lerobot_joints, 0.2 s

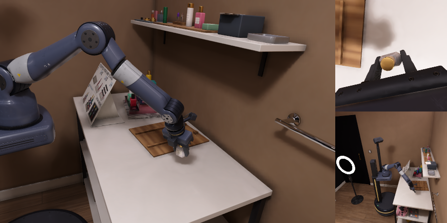R joints 44 69 57 30 46 -80, 566 -383 92, 39 11 -91, 28 -96 0, 43. Torso joints 583. Base. Camera 14 -964 605, 58 72 -40, 80 -60 7
{"j1.pos": 44.4, "j2.pos": 69.0, "j3.pos": 56.8, "j4.pos": 29.7, "j5.pos": 45.9, "j6.pos": -79.7, "grip.pos": 40, "t1.pos": 583.1, "forward.pos": 0.0, "left.pos": 0.0, "turn_left.pos": 0.0}

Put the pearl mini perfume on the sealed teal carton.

{"j1.pos": 44.4, "j2.pos": 68.9, "j3.pos": 56.9, "j4.pos": 29.7, "j5.pos": 45.8, "j6.pos": -79.7, "grip.pos": 31, "t1.pos": 583.2, "forward.pos": 9.4, "left.pos": 13.0, "turn_left.pos": -1.0}
